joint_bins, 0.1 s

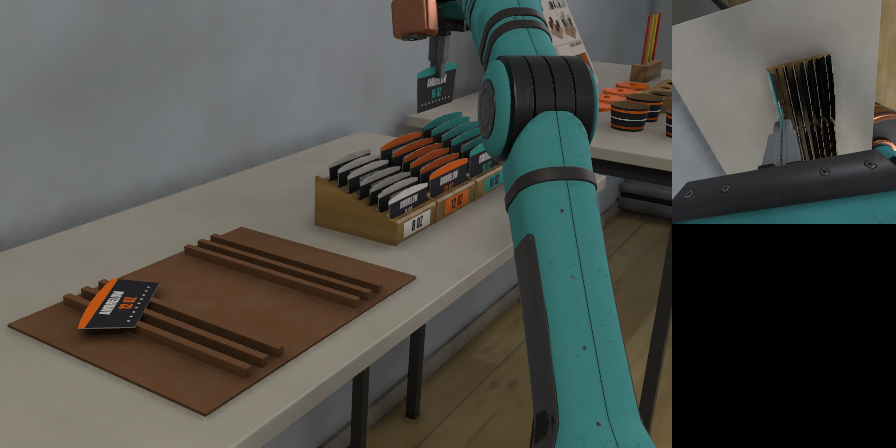R joints 54 36 39 0 104 -140, 602 -734 190, 0 0 -100, -100 6 0, 0. Camera 16 602 430, 48 -81 -34, -86 -51 2

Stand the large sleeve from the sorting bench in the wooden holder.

128 127 130 128 126 128 0
